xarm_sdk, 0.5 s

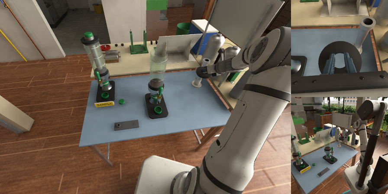R 740 -40 1040, 63 35 -69, 49 -87 0, 23. Base. Camera -2 171 1544, 63 17 -76, 26 -96 0
arm.set_servo_cartesian([740.4, -39.7, 1040.1, 179.6, -46.0, 29.8])
arm.set_gripper_position(175)
base.move(0.0, 0.0, 0.0)

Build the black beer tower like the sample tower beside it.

arm.set_servo_cartesian([713.4, 30.0, 1144.0, 179.9, -46.0, 30.8])
arm.set_gripper_position(256)
base.move(0.2, 0.0, 0.0)
